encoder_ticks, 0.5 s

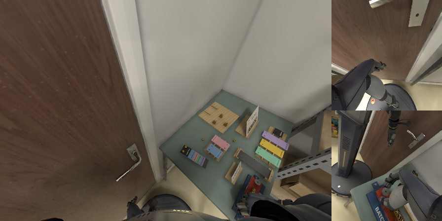R joints -54 14 41 123 79 -89 -101, 113 -346 43, 1 3 -100, 28 96 3, 32, tips 15 23 124, 24 70 125, 6 70 125, -10 40 66, -21 39 59. L joints -39 18 -53 122 125 84 -47, 166 87 -5, 29 -31 -91, -40 -90 18, 96, tips 15 12 123, 21 -106 124, 4 -106 125, -13 -107 122, -28 -104 102. Torso joints 846. Base. Camera 128 -6 695, 66 -4 -75, -7 -100 0
1432,2207,2520,3445,2946,1033,901,32,15,23,124,24,70,125,6,70,125,-10,40,66,-21,39,59,1607,2249,1446,3436,3470,3001,1516,96,15,12,123,21,-106,124,4,-106,125,-13,-107,122,-28,-104,102,846,0,0,2048

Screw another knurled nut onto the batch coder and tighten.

1449,2295,2466,3434,2940,972,821,32,15,23,124,24,70,125,6,70,125,-10,40,65,-21,38,59,1607,2250,1446,3435,3470,3000,1517,96,15,12,123,21,-106,124,4,-106,125,-13,-107,122,-28,-104,102,846,0,0,2048
